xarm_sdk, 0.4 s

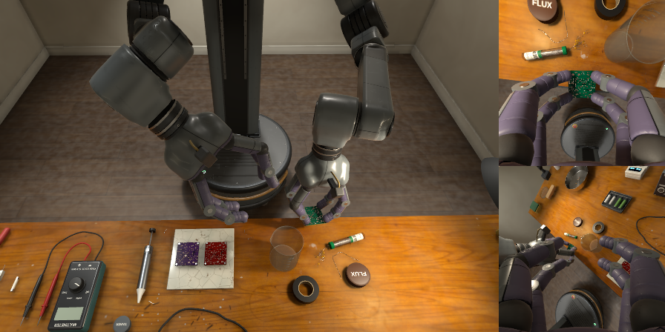R 834 43 1017, 19 65 -74, 58 -68 -45, 59, tips 22 -39 175, 22 39 176, -22 39 176, -22 -39 176. L 759 199 825, 20 -1 -98, 11 -99 4, 31, tips 22 24 175, 22 -27 175, -22 -26 174, -22 27 175. Camera 1146 29 1473, -63 2 -77, 2 100 1
right.set_servo_cartesian([834.3, 42.7, 1017.1, -148.9, -30.3, 23.1])
right.set_gripper_position(334)
right.move_thumb(22.1, -39.2, 175.5)
right.move_index(22.1, 39.4, 175.9)
right.move_middle(-22.1, 39.4, 175.9)
right.move_ring(-22.1, -39.4, 175.9)
left.set_servo_cartesian([759.1, 199.3, 824.6, 177.8, -11.5, 7.0])
left.set_gripper_position(176)
left.move_thumb(22.2, 23.8, 174.6)
left.move_index(22.1, -26.7, 174.8)
left.move_middle(-22.1, -26.0, 174.5)
left.move_ring(-22.1, 27.0, 174.9)

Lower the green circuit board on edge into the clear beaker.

right.set_servo_cartesian([829.0, 64.2, 1012.5, -146.9, -30.9, 21.6])
right.set_gripper_position(336)
right.move_thumb(22.1, -39.5, 175.5)
right.move_index(22.1, 39.8, 175.9)
right.move_middle(-22.1, 39.8, 175.9)
right.move_ring(-22.1, -39.8, 175.9)
left.set_servo_cartesian([762.2, 197.7, 864.2, 175.4, -21.4, -5.5])
left.set_gripper_position(93)
left.move_thumb(22.2, 15.0, 171.5)
left.move_index(22.1, -12.7, 170.4)
left.move_middle(-22.1, -13.0, 170.3)
left.move_ring(-22.1, 12.1, 169.9)
